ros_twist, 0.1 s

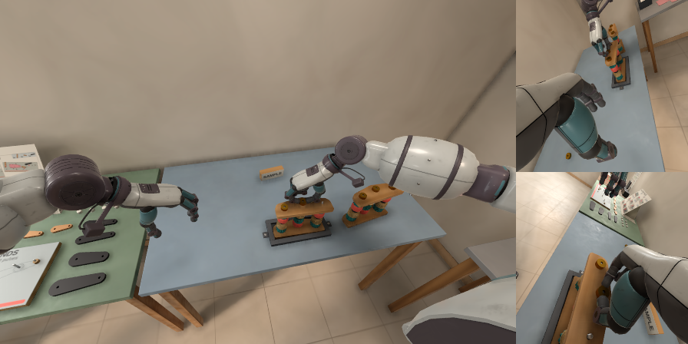R 528 -296 941, -1 -1 -100, 31 95 -1, 8, tips 24 37 132, 27 77 135, 9 54 82. L 499 119 1028, -1 0 -100, -34 94 0, 79, tips 22 -8 153, 34 -107 155, 9 -108 155. Camera 138 -22 1527, 69 -19 -70, -27 -96 0

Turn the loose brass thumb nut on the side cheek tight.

right_twist: {linear: {x: 0.000, y: 0.001, z: 0.000}, angular: {x: 0.00, y: 0.01, z: -1.19}}
right_gripper: {position: 0.000}
right_thumb: {thumb_x: 0.000, thumb_y: 0.000, thumb_z: 0.000}
right_index: {index_x: -0.002, index_y: 0.010, index_z: 0.004}
right_middle: {middle_x: 0.000, middle_y: 0.006, middle_z: -0.010}
left_twist: {linear: {x: 0.000, y: 0.001, z: 0.000}, angular: {x: 0.00, y: 0.00, z: 0.00}}
left_gripper: {position: 0.079}
left_thumb: {thumb_x: 0.000, thumb_y: 0.000, thumb_z: 0.000}
left_index: {index_x: 0.000, index_y: 0.000, index_z: 0.000}
left_middle: {middle_x: 0.000, middle_y: 0.000, middle_z: 0.000}
